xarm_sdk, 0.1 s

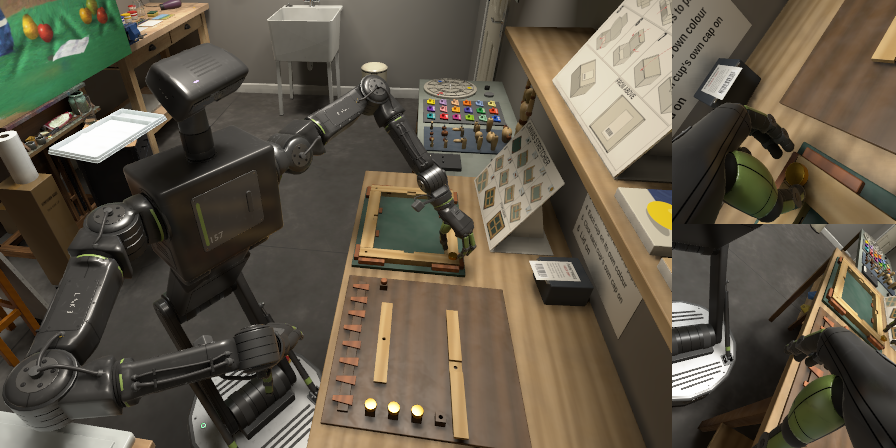R 346 -98 155, 0 1 -100, -62 78 0, 96, tips 15 -12 123, 21 106 124, 4 106 125, -13 107 122, -28 104 102. L 369 538 74, 1 -1 -100, -99 -10 -1, 36, tips 14 -21 124, 23 -72 125, 6 -73 125, -10 -41 62, -22 -40 55. Base. Camera 825 -368 926, -57 54 -61, 70 71 -3
right.set_servo_cartesian([346.3, -97.8, 154.6, 179.8, 0.2, -141.3])
right.set_gripper_position(850)
right.move_thumb(15.0, -12.1, 123.1)
right.move_index(21.1, 105.7, 124.2)
right.move_middle(4.0, 106.3, 125.3)
right.move_ring(-12.5, 106.7, 121.6)
right.move_little(-28.1, 104.4, 102.2)
left.set_servo_cartesian([369.4, 537.8, 73.8, -179.2, -0.6, -84.2])
left.set_gripper_position(318)
left.move_thumb(14.5, -21.4, 124.2)
left.move_index(23.4, -71.9, 125.1)
left.move_middle(5.8, -72.9, 125.1)
left.move_ring(-10.2, -40.6, 61.6)
left.move_little(-21.6, -39.5, 55.4)
base.move(0.0, 0.0, 0.0)

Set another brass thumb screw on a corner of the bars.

right.set_servo_cartesian([346.5, -97.7, 154.5, 179.8, 0.2, -141.3])
right.move_thumb(14.9, -12.0, 123.1)
right.move_ring(-12.6, 106.7, 121.6)
left.set_servo_cartesian([375.6, 520.6, 88.5, -179.3, -0.8, -87.0])
left.set_gripper_position(321)
left.move_thumb(14.6, -20.7, 124.2)
left.move_index(23.4, -72.4, 125.1)
left.move_middle(5.7, -73.5, 125.1)
left.move_ring(-10.3, -40.2, 63.5)
left.move_little(-21.0, -39.4, 56.5)
base.move(-0.2, 0.2, 0.0)
